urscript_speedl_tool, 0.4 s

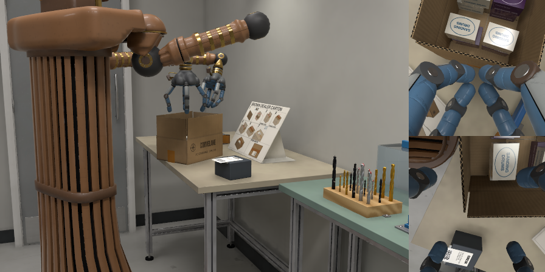R -88 199 2052, 0 100 0, 100 0 10, 132, tips 0 -76 179, 75 0 179, 0 76 179, -75 0 179. L 28 202 2348, -22 85 -48, -89 -38 -25, 14, tips 0 17 179, 17 0 178, 0 -17 178, -17 0 179. Base. Camera 467, 0 16 99, 100 0 0

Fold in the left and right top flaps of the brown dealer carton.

speedl(in_tool([0.022, 0.012, 0.085, 0.00, 0.00, -0.02]), a=5) # right
rq_move(82) # right
set_thumb([0.000, 0.000, 0.000]) # right
set_index([0.000, 0.000, 0.000]) # right
set_middle([0.000, 0.000, 0.000]) # right
set_ring([0.000, 0.000, 0.000]) # right
speedl(in_tool([-0.033, -0.023, 0.092, -0.01, 0.01, -0.02]), a=5) # left
rq_move(236) # left
set_thumb([0.000, 0.000, 0.000]) # left
set_index([0.000, 0.000, 0.000]) # left
set_middle([0.000, 0.000, 0.000]) # left
set_ring([0.000, 0.000, 0.000]) # left
set_base([0.000, 0.000, 0.000])
